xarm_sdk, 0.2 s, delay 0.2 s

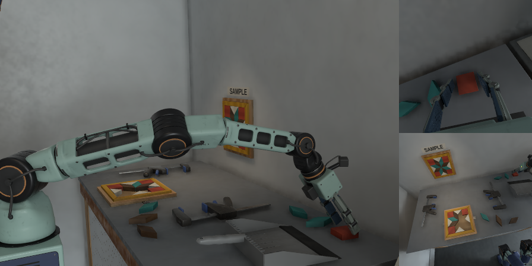R 848 -182 41, 54 -5 -84, -11 -99 -2, 68. Base. Camera 17 -1041 472, 41 90 -14, 91 -42 -3
arm.set_servo_cartesian([848.2, -181.7, 41.5, -178.9, -32.7, -7.0])
arm.set_gripper_position(417)
base.move(0.0, 0.0, 0.0)

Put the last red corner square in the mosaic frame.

arm.set_servo_cartesian([848.4, -181.7, 37.3, -179.0, -32.8, -7.0])
arm.set_gripper_position(276)
